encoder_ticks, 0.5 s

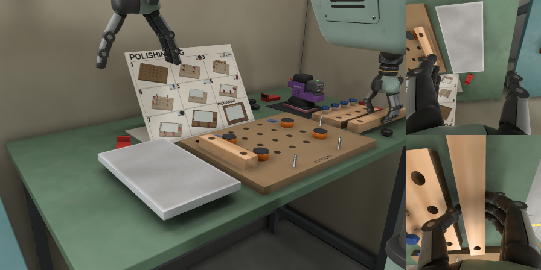R joints 88 73 -122 84 -55 3 -86, 436 -551 36, 0 0 -100, -99 -16 0, 37, tips 0 -28 144, 23 27 147, 0 27 146, -23 27 146. L joints 138 67 -128 134 -83 17 62, 380 330 300, -1 0 -100, 0 100 0, 126, tips 0 76 145, 23 -74 147, 0 -74 147, -23 -74 147. Torso joints 874. Base. Camera -309 541 405, 83 -43 -36, -46 -89 0
3045,2875,655,3006,1421,2078,1064,37,0,-28,144,23,27,147,0,27,146,-23,27,146,3613,2811,588,3570,1100,2240,2753,126,0,76,145,23,-74,147,0,-74,147,-23,-74,147,874,0,0,2048

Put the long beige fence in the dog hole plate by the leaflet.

3104,2855,725,3142,1296,2029,1204,22,0,-1,134,23,10,141,0,11,142,-23,12,142,3612,2809,587,3568,1101,2239,2752,126,0,76,145,23,-74,147,0,-74,147,-23,-74,147,874,0,0,2048
